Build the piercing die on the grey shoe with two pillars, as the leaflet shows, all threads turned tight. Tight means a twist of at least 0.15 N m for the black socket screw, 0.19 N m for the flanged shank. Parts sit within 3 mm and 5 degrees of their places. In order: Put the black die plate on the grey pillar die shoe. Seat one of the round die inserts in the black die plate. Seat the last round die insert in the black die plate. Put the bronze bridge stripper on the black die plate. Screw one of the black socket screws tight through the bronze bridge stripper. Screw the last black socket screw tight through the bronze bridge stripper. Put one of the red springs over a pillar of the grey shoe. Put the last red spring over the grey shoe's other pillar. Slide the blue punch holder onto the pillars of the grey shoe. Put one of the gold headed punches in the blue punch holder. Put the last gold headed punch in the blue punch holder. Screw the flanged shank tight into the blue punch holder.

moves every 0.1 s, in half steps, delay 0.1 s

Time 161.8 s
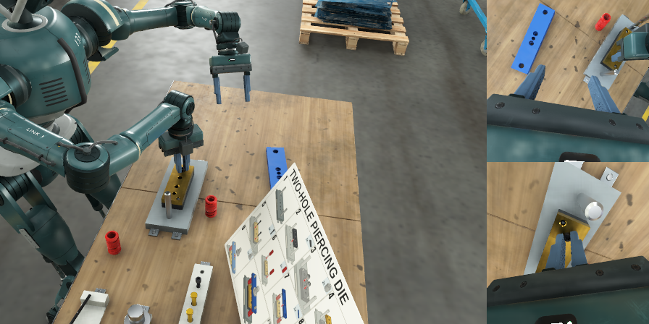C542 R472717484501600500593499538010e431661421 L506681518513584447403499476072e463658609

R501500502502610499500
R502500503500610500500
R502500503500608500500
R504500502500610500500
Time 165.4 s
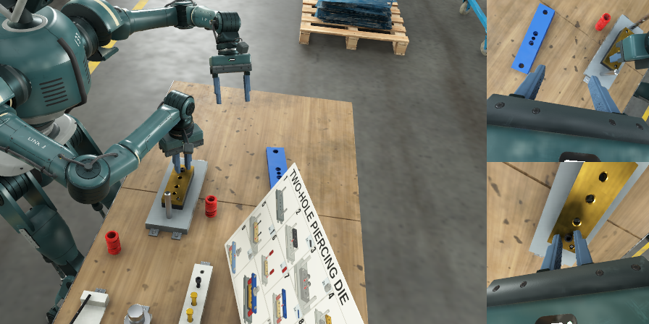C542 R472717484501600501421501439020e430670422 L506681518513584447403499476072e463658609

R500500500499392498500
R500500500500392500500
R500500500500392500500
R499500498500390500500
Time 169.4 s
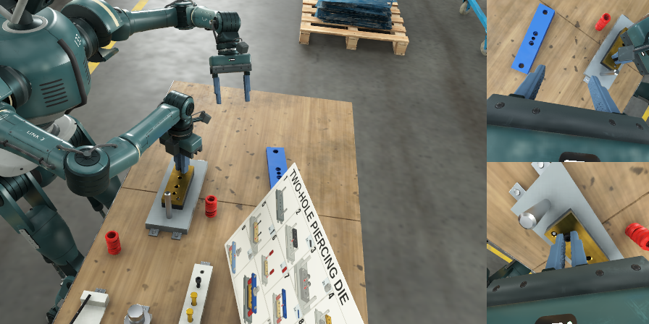C542 R472717484500600500580500440010e431663421 L506681518513584447403500476072e463658609

R503500501502536499500
R503500501502536499500
R503500501502536499500
R504500502500536500500
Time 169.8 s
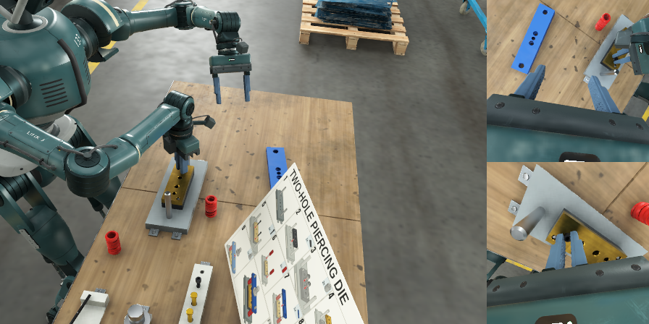C542 R472717484500600501560500420010e431664421 L506681518513584447403500476072e463659609

R504500502500534500500
R500500500500490500500
hold
hold
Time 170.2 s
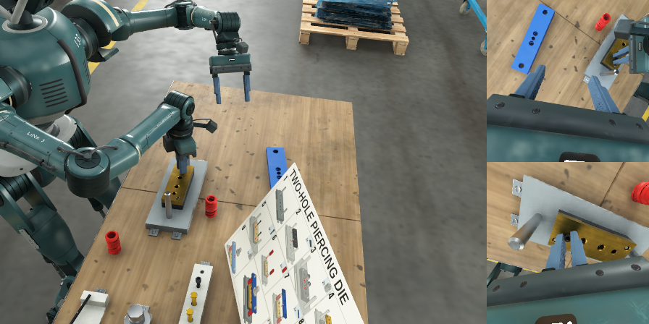C542 R472717484500600500548500412010e431664421 L506681518513584447403500476072e463659609

hold
hold
R500500500502518499500
R500500500500538500500
R500500500500544500500
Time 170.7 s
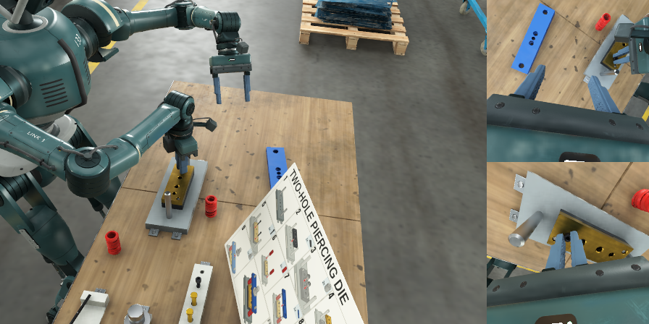C542 R472717484500600501547501412010e431664421 L506681518513584447403499476072e463659609

R500500500500542500500
R500500500500544500500
R500500500500540500500
R500500500500524500500
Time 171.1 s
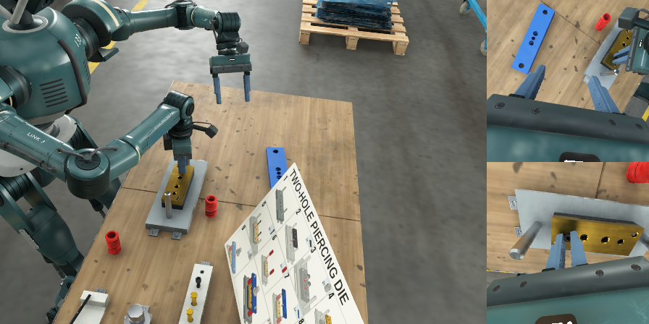C542 R472717484500600501515501401010e431665421 L506681518513584447403499476072e463659609

hold
hold
R502500499500518500500
R502500499500538500500
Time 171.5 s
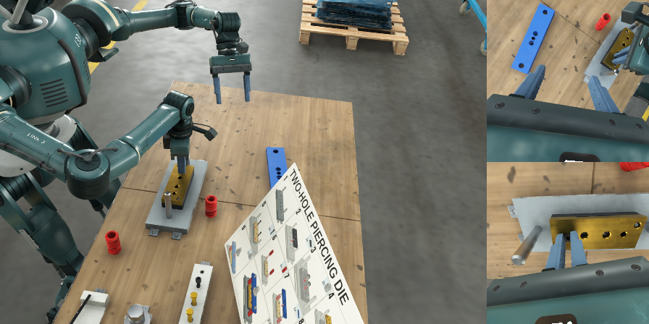C542 R472717484500600501504501400010e431665421 L506681518513584447403499476072e463658609

R502500499500544500500
R502500499500542500500
R502500499500542500500
R502500499500540500500
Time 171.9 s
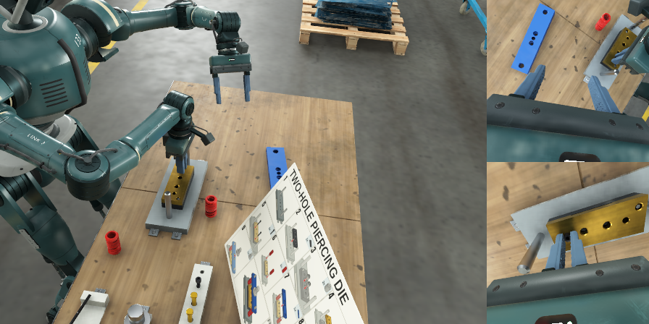C542 R472717484500600501474501403010e431666421 L506681518513584447403500476072e463659609

R501500497500526500500
hold
hold
R501500497500518500500
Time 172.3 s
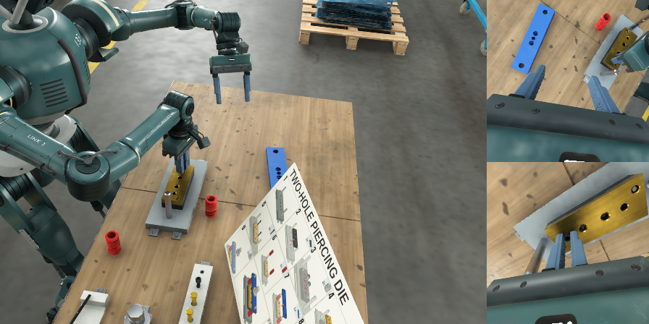C542 R472717485500600501456501410010e430667421 L506681518513584447403499476072e463659609

R502500499500536500500
R501500497500542500500
R501500497500544500500
R499500498498544501500
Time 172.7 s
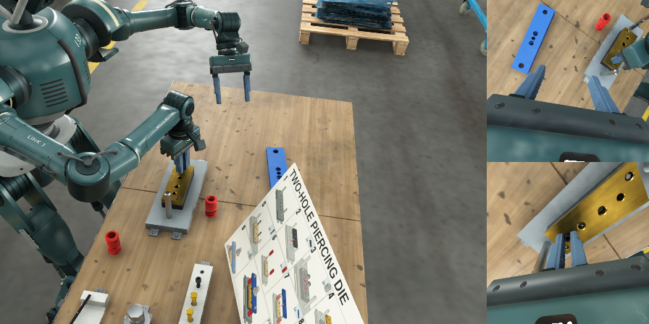C542 R472717485501600501439501421010e430668421 L506681518513584447403499476072e463659609

R499500498498544501500
R499500498500542500500
R499500498500542500500
R499500498501544502500
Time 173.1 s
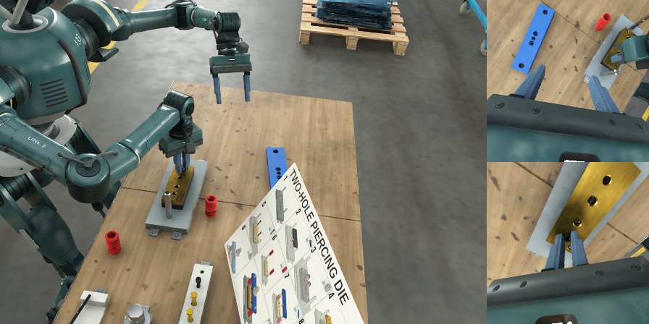C542 R472717484501600501417501445012e430669421 L506681518513584447403499476072e463658609

R497500499501540502500
R498500501498524501500
R498500501498508501500
hold
